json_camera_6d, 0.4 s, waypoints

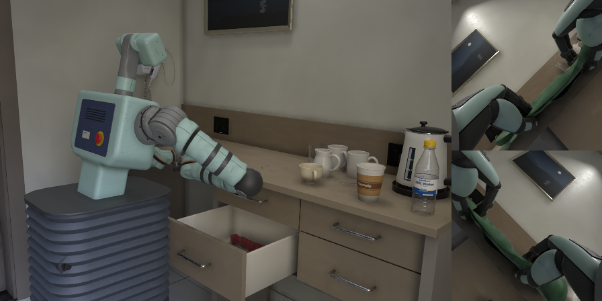R -10 75 1713, 46 54 70, 44 -83 35, 5, tips 13 28 105, 18 45 106, 3 46 107. L -100 55 1807, 61 57 55, -54 81 -24, 6, tips 13 -31 105, 18 -47 106, 3 -52 105. Base. Camera 1259, 2 -98 -20
{"right": {"position": [-0.010, 0.075, 1.713], "rotation": [-0.771, -0.146, 0.620, 0.437, -0.829, 0.348], "gripper": 0.005, "thumb": [0.013, 0.028, 0.105], "index": [0.018, 0.045, 0.106], "middle": [0.003, 0.046, 0.107]}, "left": {"position": [-0.100, 0.055, 1.807], "rotation": [0.584, 0.154, -0.797, -0.541, 0.806, -0.241], "gripper": 0.006, "thumb": [0.013, -0.031, 0.105], "index": [0.018, -0.047, 0.106], "middle": [0.003, -0.052, 0.105]}, "base": [0.000, 0.000, 0.000]}

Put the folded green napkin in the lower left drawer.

{"right": {"position": [-0.012, 0.076, 1.711], "rotation": [-0.771, -0.145, 0.620, 0.418, -0.850, 0.320], "gripper": 0.000, "thumb": [0.013, 0.037, 0.105], "index": [0.018, 0.045, 0.105], "middle": [0.004, 0.044, 0.106]}, "left": {"position": [-0.103, 0.055, 1.805], "rotation": [0.583, 0.156, -0.797, -0.520, 0.826, -0.219], "gripper": 0.001, "thumb": [0.013, -0.039, 0.105], "index": [0.018, -0.046, 0.105], "middle": [0.003, -0.052, 0.105]}, "base": [0.000, 0.000, 0.000]}
